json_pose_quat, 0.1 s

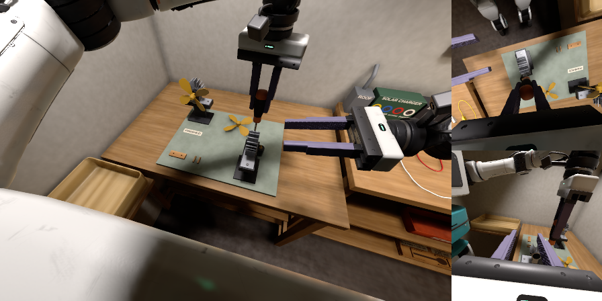R 410 -55 294, -1 97 -23, 100 1 0, 56. L 514 23 279, 0 -1 -100, 14 99 -1, 28. Base. Head 15 53. Camera 141 19 554, 58 16 -80, 26 -97 0
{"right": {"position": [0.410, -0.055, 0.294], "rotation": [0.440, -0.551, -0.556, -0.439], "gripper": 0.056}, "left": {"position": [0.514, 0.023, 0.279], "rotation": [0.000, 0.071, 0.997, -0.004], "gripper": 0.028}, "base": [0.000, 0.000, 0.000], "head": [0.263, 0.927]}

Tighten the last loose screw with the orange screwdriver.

{"right": {"position": [0.410, -0.055, 0.293]}, "left": {"position": [0.514, 0.023, 0.284], "rotation": [0.001, -0.049, 0.999, -0.004], "gripper": 0.019}}
